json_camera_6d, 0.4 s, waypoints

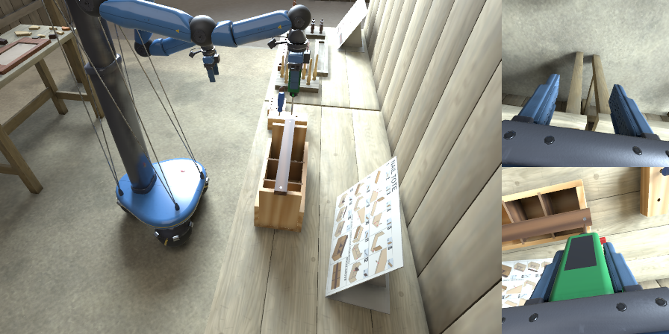R 160 -311 1177, 3 72 69, 17 -69 71, 46. L -192 -476 1694, 13 72 69, 17 -70 70, 65. Base. Camera 993, -1 -72 -69
{"right": {"position": [0.160, -0.311, 1.177], "rotation": [-0.985, -0.093, 0.145, 0.169, -0.688, 0.706], "gripper": 0.046}, "left": {"position": [-0.192, -0.476, 1.694], "rotation": [-0.978, -0.026, 0.206, 0.166, -0.697, 0.697], "gripper": 0.065}, "base": [0.000, 0.000, 0.000]}

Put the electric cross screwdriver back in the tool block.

{"right": {"position": [0.158, -0.313, 1.177], "rotation": [-0.984, -0.093, 0.150, 0.172, -0.687, 0.706], "gripper": 0.037}, "left": {"position": [-0.192, -0.476, 1.694], "rotation": [-0.978, -0.026, 0.207, 0.166, -0.697, 0.697], "gripper": 0.065}, "base": [0.000, 0.000, 0.000]}
